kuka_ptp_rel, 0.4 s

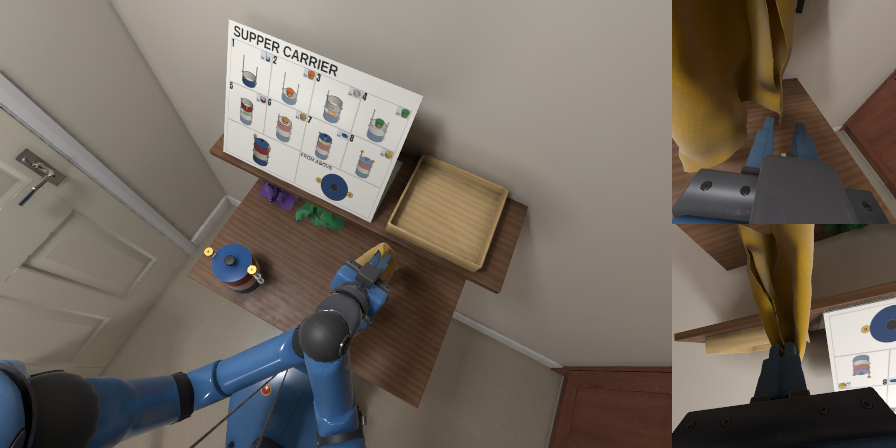R joints -38 15 137 -39 -99 20, 517 -51 400, 86 -12 -50, 14 99 0, 5. L joints -41 -6 114 -17 -45 18, 497 -83 196, 80 -42 -42, -46 -89 0, 25. Torso joints 727. Base. Camera 293 -51 1037, 36 17 -92, 47 -88 2

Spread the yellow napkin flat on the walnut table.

R: GRIP(2.9)
L: PTP_REL {A1 0.22, A2 0.37, A3 -3.85, A4 -3.24, A5 7.16, A6 2.84}
L: GRIP(22.3)
